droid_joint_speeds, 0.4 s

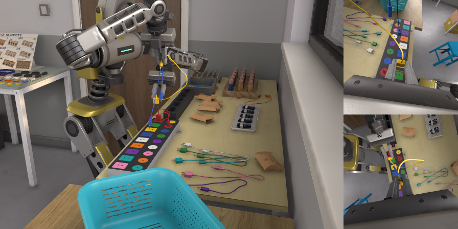R joints 109 49 -77 98 -54 99 -45, 391 -154 1090, -11 38 -92, 97 26 -1, 11. L joints 64 35 -75 138 -124 60 26, 301 -52 911, 19 -73 -66, -97 -26 0, 22. Torso joints 330. Base. Camera 1025 -1172 1320, -47 81 -34, 86 50 0

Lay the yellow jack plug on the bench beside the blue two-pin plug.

[0.13, -0.10, 0.03, 0.09, 0.01, 0.03, 0.22, 1.00, -0.29, -0.18, -0.30, -0.24, -0.52, -0.20, 0.00, 1.00, 0.001, 0.000, 0.000, 0.000]
